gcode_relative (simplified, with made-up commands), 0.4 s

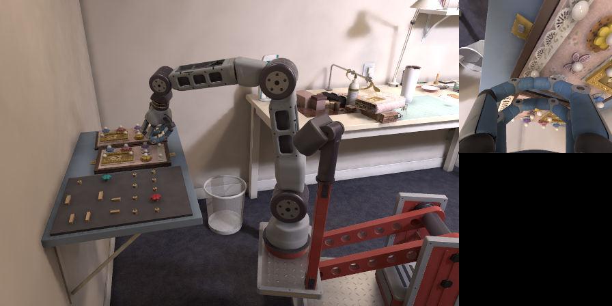R 786 -118 861, 26 -21 -94, 64 77 1, 0, tips 19 -7 130, 18 4 130, -18 5 130, -18 -5 130. Base. Camera 387 1019 1382, 9 -89 -44, -99 -11 0

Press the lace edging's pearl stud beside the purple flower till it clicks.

G91 G1 X-0.1 Y0.4 Z-17.3
M100 (thumb) 0.1 -8.5 5.0
M100 (index) 0.0 9.4 7.5
M100 (middle) 0.0 10.0 8.0
M100 (ring) 0.0 -10.8 7.2
